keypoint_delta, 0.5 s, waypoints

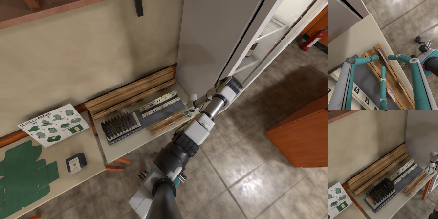R 220 1201 522, 0 100 0, -52 0 -85, 32, tips 0 -22 200, 20 11 199, -19 11 199. Base. Head -49 64. Camera 1269, 0 90 43, 100 0 0

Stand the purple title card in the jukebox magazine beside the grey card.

R499513500495500491506500508t500506500i496497500m504498501 B500500500 E501500
